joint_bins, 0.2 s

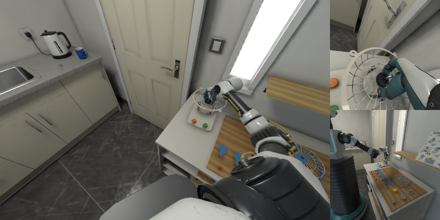R joints 11 57 83 55 -60 1, 472 -578 141, -1 -1 -100, 99 -11 -1, 46, tips 15 16 125, 24 77 126, 6 78 125, -10 40 66, -21 39 59. Torso joints 385. Base. Head -26 47. Camera 70 -41 705, 60 -30 -74, -44 -90 0

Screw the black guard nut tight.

154 124 98 166 105 43 122 128 128 128 128 128 128 128 128 128 128 128 128 128 128 128 128 128 128 128 128 128
